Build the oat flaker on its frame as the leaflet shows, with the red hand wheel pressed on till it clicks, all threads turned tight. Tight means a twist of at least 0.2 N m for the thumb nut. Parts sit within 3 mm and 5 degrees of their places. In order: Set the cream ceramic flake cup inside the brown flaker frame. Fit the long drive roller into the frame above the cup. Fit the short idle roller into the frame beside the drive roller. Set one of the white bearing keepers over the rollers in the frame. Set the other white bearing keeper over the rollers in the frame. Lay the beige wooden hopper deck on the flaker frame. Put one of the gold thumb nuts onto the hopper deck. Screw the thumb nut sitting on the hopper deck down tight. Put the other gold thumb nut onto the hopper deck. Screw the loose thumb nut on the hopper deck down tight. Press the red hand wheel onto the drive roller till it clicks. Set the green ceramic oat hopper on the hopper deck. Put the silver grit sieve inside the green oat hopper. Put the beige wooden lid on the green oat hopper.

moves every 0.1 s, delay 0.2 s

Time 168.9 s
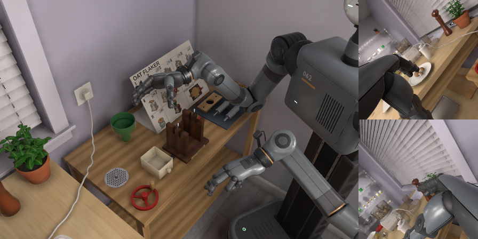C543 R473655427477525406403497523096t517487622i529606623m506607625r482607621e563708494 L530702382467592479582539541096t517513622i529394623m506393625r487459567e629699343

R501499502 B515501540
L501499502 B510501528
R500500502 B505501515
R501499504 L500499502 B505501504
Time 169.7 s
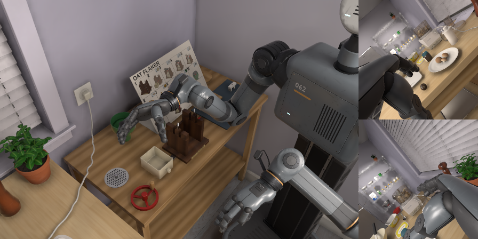C543 R469654397492525403400496507096t517487622i529606623m506607625r482607621e546708478 L532701362470592473574540554096t517513622i529394623m506393625r487459567e632699337

B556500499
L499500500 B555500499
B548500500
B537500500
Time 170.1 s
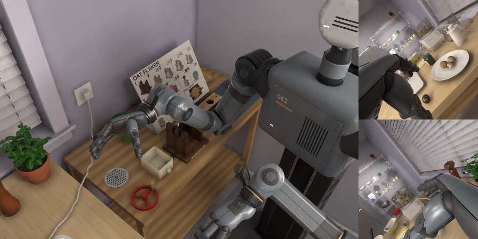C543 R448656381493525404400497507096t517487622i529606623m506607625r482607621e527708463 L512703346471592474575539554096t517513622i529394623m506393625r487459567e613699323

B523500500
B509500499
B500500495
B498500490
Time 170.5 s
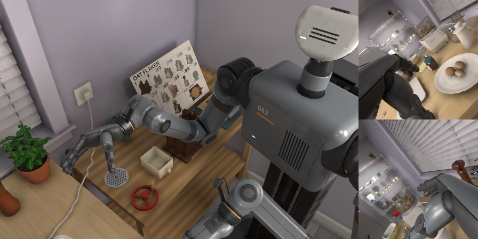C543 R437656373493525404400497507096t517487622i529606623m506607625r482607621e518708457 L501703338471592474575539554096t517513622i529394623m506393625r487459567e604699316

B499500482
B500500474
B501500466
R499501501 B501500460
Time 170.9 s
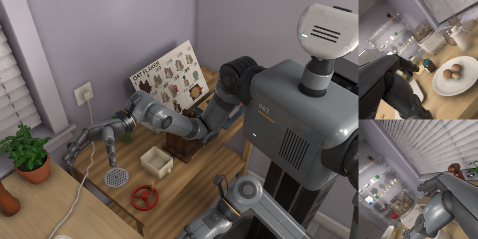C543 R437655381488525404401497511096t517487622i529606623m506607625r482607621e521708461 L499702343470592475577539551096t517513622i529394623m506393625r487459567e599699316

L500499502 B500500453
B500500447
B500500441
R499500500 B500500436
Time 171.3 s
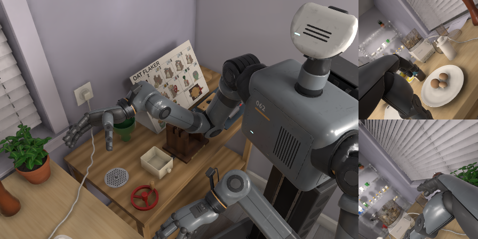C543 R434655400476525406403497524096t517487622i529606623m506607625r482607621e529708469 L490702354467592479583539540096t517513622i529394623m506393625r487459567e585699315

B500500431
R500500501 L500500501 B500500427
B500500423
B500500421
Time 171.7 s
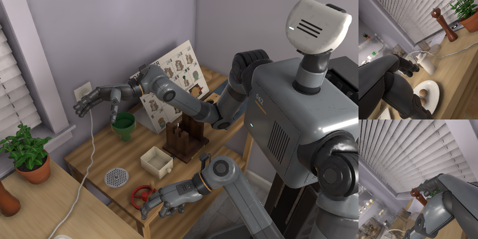C543 R434655430458525413410497542096t517487622i529606623m506607625r482607621e541708480 L480702375463592486589539523096t517513622i529394623m506393625r487459567e565699318

B500500418
B500500417
B500500416
B500500416
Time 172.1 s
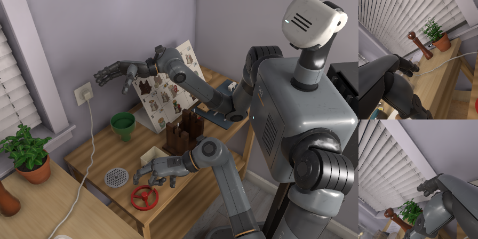C543 R443655467439525425422497563096t517487622i529606623m506607625r482607621e559708490 L474702402461592495592539501096t517513622i529394623m506393625r487459567e543699326

B500500416
B500500417
B500500419
B501500421
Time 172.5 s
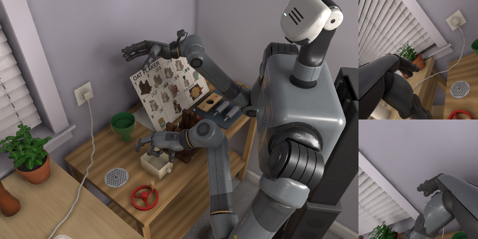C543 R461655502422525443441497580096t517487622i529606623m506607625r482607621e579708494 L475702431461592505589539478096t517513622i529394623m506393625r487459567e523699340

B501500424
B500500428
B500500433
B500500438
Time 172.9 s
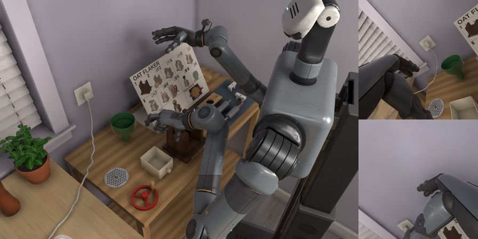C543 R485655529411525463461497592096t517487622i529606623m506607625r482607621e598708494 L482702456463592514582539458096t517513622i529394623m506393625r487459567e507699357

B500500443
B500500449
L499500499 B500500455
B500500462
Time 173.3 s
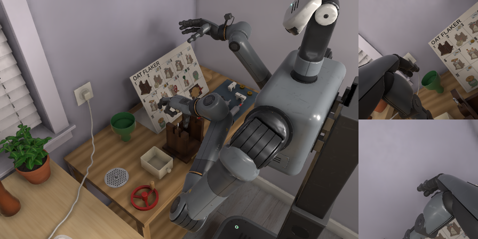C543 R508655546405525480479497598096t517487622i529606623m506607625r482607621e612708491 L492702475466592520573539444096t517513622i529394623m506393625r487459567e499699372

R499500499 L500500499 B500500469
B500500476
B500500483
R498499499 L499500499 B500500490
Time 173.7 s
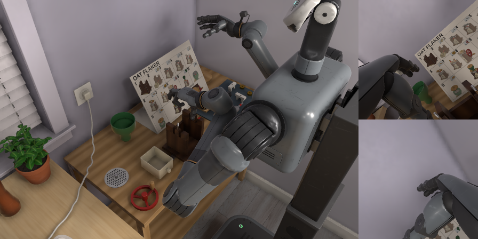C543 R523655554404525491489497599096t517487622i529606623m506607625r482607621e619708488 L499702485469592524566539436096t517513622i529394623m506393625r487459567e495699381

hold
hold
R500500500
hold
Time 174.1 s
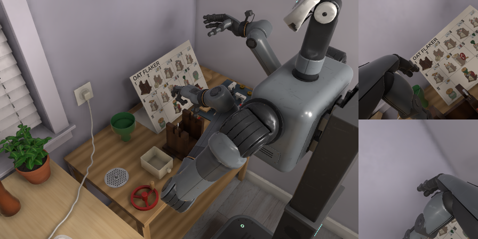C543 R526655555403525493492497600096t517487622i529606623m506607625r482607621e620708488 L501702487469592525564539434096t517513622i529394623m506393625r487459567e495699382

hold
R501504501502498497500
R503508502504497493500
R505512504506495490500
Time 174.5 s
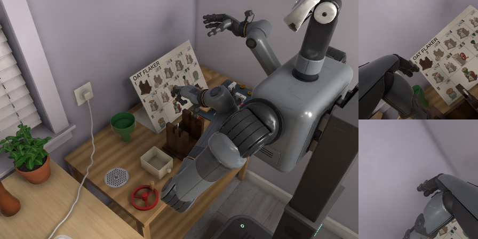C543 R526656555404527492491496599096t517487622i529606623m506607625r482607621e621708489 L501702487469592525564539434096t517513622i529394623m506393625r487459567e495699382

R506516505508494488500
R506517506509494487500
R505517505509493486500
R505518505508493486500
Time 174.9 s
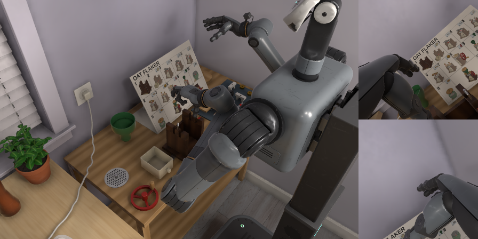C543 R529663557411544489481488597096t517487622i529606623m506607625r482607621e630704494 L501702487469592525564539434096t517513622i529394623m506393625r487459567e495699382

R506518505508493486500 L500500500
R506518505509493486500
R505518505509493486500
R504518505508494486500
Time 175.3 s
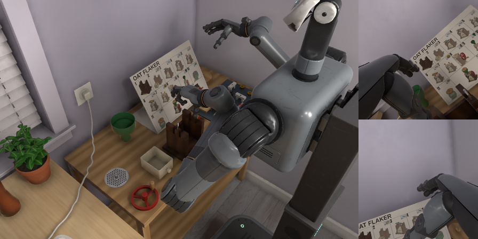C543 R532672559424563486467481593096t517487622i529606623m506607625r482607621e637699500 L501702487469592525565539434096t517513622i529394623m506393625r487459567e495699382

R504518505508494486500
R505518504509493486500
R505518504509493486500
R505519504509493486500
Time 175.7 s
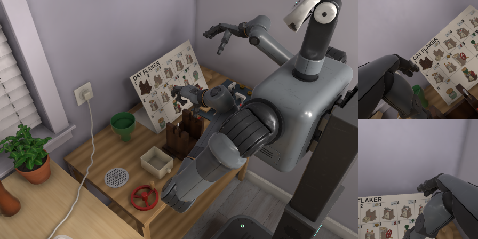C543 R534680561440579489454477586096t517487622i529606623m506607625r482607621e642693505 L501702487469592525565539434096t517513622i529394623m506393625r487459567e495699382

R504518504509493486500
R503518504508493486500
R504519504508493486500
R504519504509493486500
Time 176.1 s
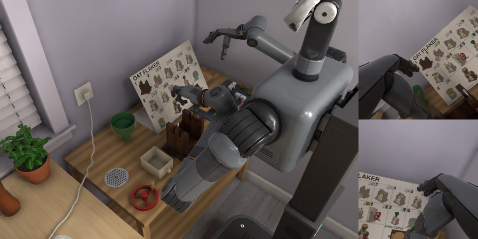C543 R537689563460591494440478577096t517487622i529606623m506607625r482607621e645687510 L501702487469592525564539434096t517513622i529394623m506393625r487459567e495699382

R504519504509494486500
R504518503508494487500
R504517503507494488500
R503513502506495491500
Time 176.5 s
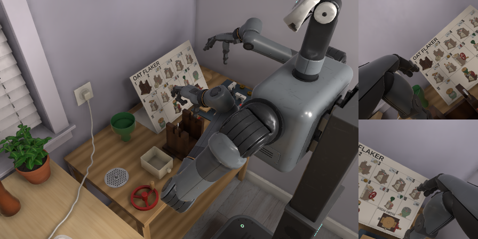C543 R540698565479598503429483568096t517487622i529606623m506607625r482607621e646683514 L501702487469592525564539434096t517513622i529394623m506393625r487459567e495699382

R502508501504497494500
R501504501502498497500
hold
R500500499500500500500
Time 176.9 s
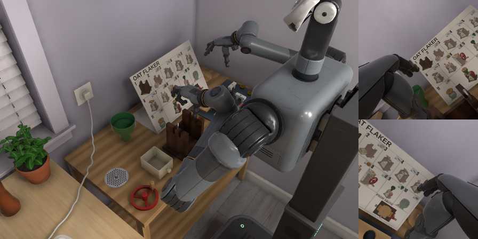C543 R541702566489599509423486563096t517487622i529606623m506607625r482607621e646681516 L501702487469592525564539434096t517513622i529394623m506393625r487459567e495699382

hold
hold
R500500500r500499500
Rr502480501
Rr504449488
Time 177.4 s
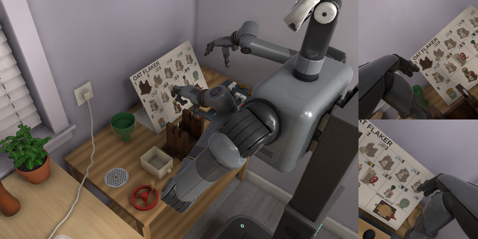C543 R541702566489599509423486563096t517487622i529606623m506607625r482607621e646681515 L501702487469592525564539434096t517513622i529394623m506393625r487459567e495699382

Rr505438458
Rr503458448
Rr500485461
hold
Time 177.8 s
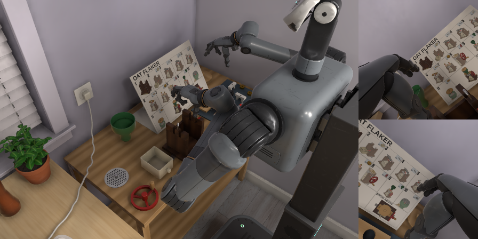C543 R541702566489599509423486563096t517487622i529606623m506607625r487541584e646681515 L501702487469592525564539434096t517513622i529394623m506393625r487459567e495699382

Rr500500495
L499501498t500497501i500502501m500503500
L498507492t500492502i499508501m500508500
L496515484500499500500t500488502i499511501m500512500
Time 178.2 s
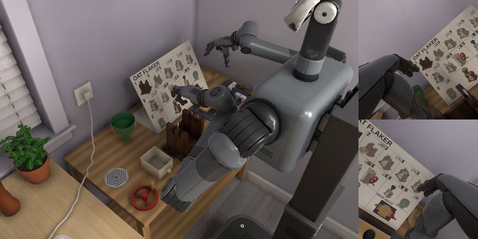C543 R541702566489599509423486563096t517487622i529606623m506607625r487540567e646681515 L501702487469592525564539434096t517512622i529394624m506394625r487459567e495699382

L493523474t500490501i499511500m500512500
L491529467500499500500t500489500i499511500m500512500
L491532464500499500500t500491499i499512500m500512500e501483452
L491532464500498500500t500490500i499512500m500512500e501480455
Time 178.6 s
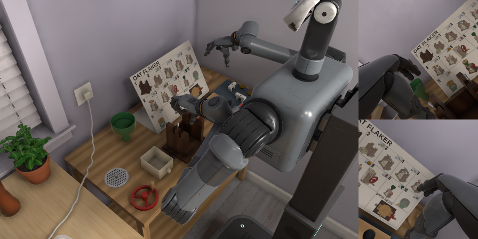C543 R541702566489599509423486563096t517487622i529606623m506607625r487540567e646681515 L498712476469592524565539435074t517499624i528409625m506408625r487459567e495696367

L491533465t500489500i499511500m500512500e502478458
L491534465500499500500t500489500i499512500m500512500e503476462
R501500500 L491532466500499500500t500490500i499512500m500512500
L492529469t500491500i499505500m500507500
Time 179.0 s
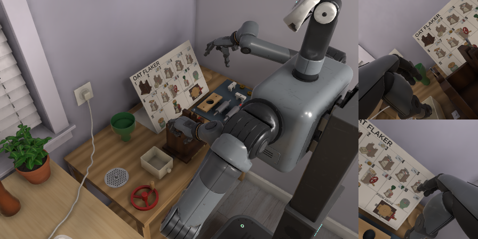C543 R541702566489599509423486563096t517487622i529606623m506607625r487540567e646681515 L494726461468592524566539436046t517486624i526424625m506424625r487459567e496687348

L493522477499499500500t500490500i499506500m500505500
L495514484t500497499i500504499m500503499
L498507492t501480494i499514497m500512496r500500498
Lt500497500i500501500m500502500r500501500
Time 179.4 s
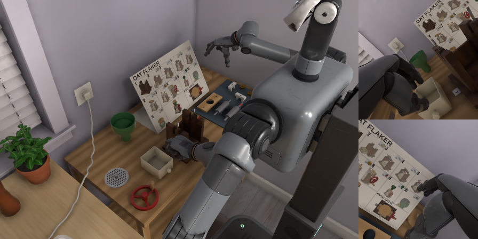C543 R541702566489599509423486563096t517487622i529606623m506607625r487540567e647681515 L491736450468592523567539437027t517475624i525433625m506432624r487459567e497680339

Lt501487497i500505499m500505499r500500499
L500500500t499507502i500494501m500495502r500500501
hold
R499500500
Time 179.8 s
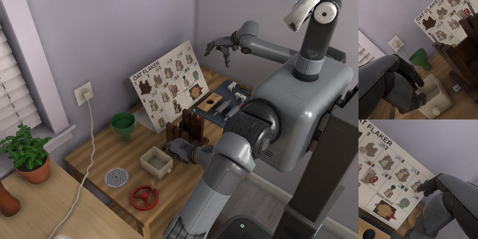C543 R541702566489599509423486563096t517487622i529606623m506607625r487540567e647681515 L491737449468592523567539437011t518465621i525438624m506438623r487460566e497679339

L499501500t500503501
L496510503500499500500
L492520505
L491526506e499509509
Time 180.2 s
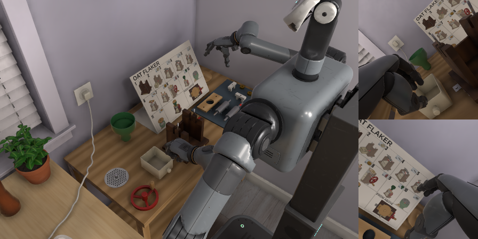C543 R541702566489599509423486563096t517487622i529606623m506607625r487540567e646681515 L490738450468592522567539437023t517473623i525434624m506434624r487460567e498680340

L490527507501500500500e498509510
L491525507e500509510
L492522506
L494516504
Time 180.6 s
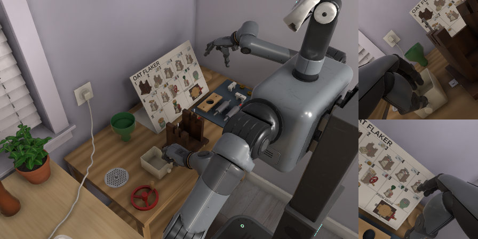C543 R541702566489599509423486563096t517487622i529606623m506607625r487540567e646681515 L486750453468592523568539438023t517473624i525434624m506434624r487460567e498685344

L496511502
L498506501
hold
hold
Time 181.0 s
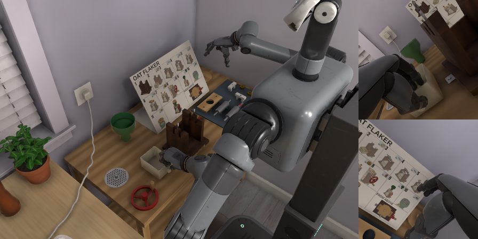C543 R541702566489599509423486563096t517487622i529606623m506607625r487540567e646681515 L484755454468592523568539438023t517473624i525434624m506434624r487460567e498687346

Lt500497500i500501500m500503500
Lt500495500i500504500m500505500
Lt500495500m500505500
Lt500495500i500504500m500505500
Lt500496500i500504500m500505500
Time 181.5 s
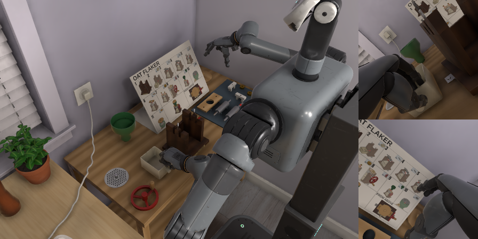C543 R541702566489599509423486563096t517487622i529606623m506607625r487540567e646681515 L484755454468592523568539438015t517469624i525437624m506438625r487460567e498687346

Lt500496500i500504500m500505500
Lt500496500i500504500m500505500
Lt500496500i500504500m500505500
Lt500496500i500504500m500501500
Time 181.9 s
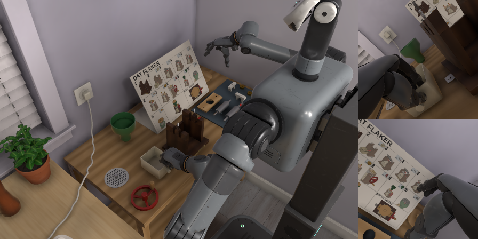C543 R541702566489599509423486563096t517487622i529606623m506607625r487540567e646681515 L484755454468592523568539438005t517464624i525441624m506444625r487460567e498687346

Lt499500500i500504500
Lt500501500i500505500
Lt501489496i500504498m500507497r500500499
Lt503477491i499509496m500512494r500500497
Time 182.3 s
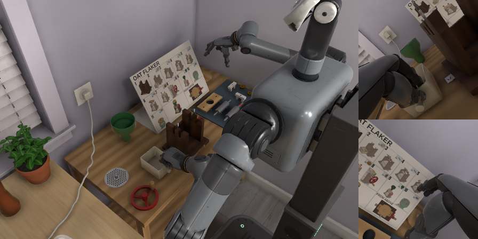C543 R541702566489599509423486563096t517487622i529606623m506607625r487540567e646681515 L484755454468592523568539438002t517463624i524445625m506444625r487460567e498687346

Lt504469486i499512494m500515492
Lt504472486i499513494r500500497
Lt504473487r500500497
Lr500500497
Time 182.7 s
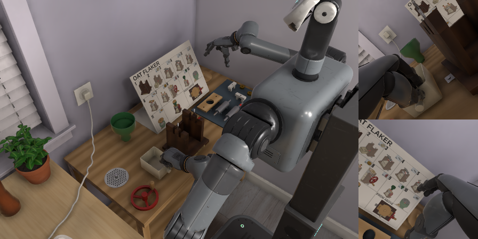C543 R541702566489599509423486563096t517487622i529606623m506607625r487540567e646681515 L484755454468592523568539438000t516459623i524445624m506446625r487460564e498687346

Li499514494m500515492r500500497
hold
L500498500r500499497
L501489499
L505480496
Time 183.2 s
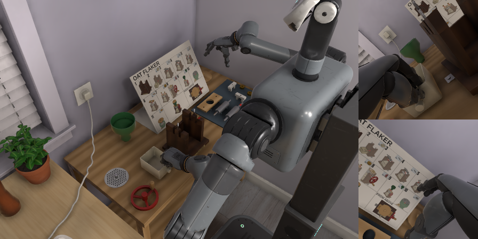C543 R541702566489599509423486563096t517487622i529606623m506607625r487540567e646681515 L484755454468592523568539438000t516459623i524445624m506446625r487459560e498687346

L516477489r500499498
L527479482e505490485
L536483476e509491483
L542486473500499500500t505476489i499515493m500516491r500499500e514492482
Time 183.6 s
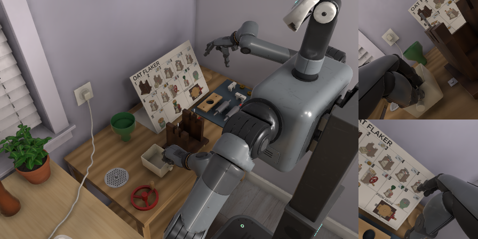C543 R541702566489599509423486563096t517487622i529606623m506607625r487540567e646681515 L489747451469592523568539438000t516458622i524444625m506445625r487458557e499683341

L545488474
L547488478
L550490488
R501500500 L550491501
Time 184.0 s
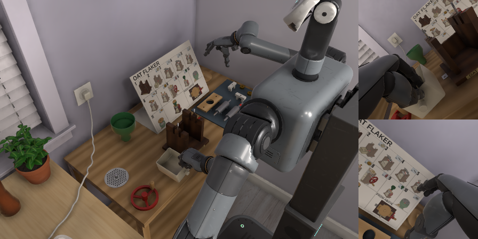C543 R541702566489599509423486563096t517487622i529606623m506607625r487540567e646681515 L507741440468592523568539438000t516458622i524444625m506445625r486457557e507681334

L545494519e531534517
L539499533e531540530
R500500501 L533503542e532539538
L528508544e530534541
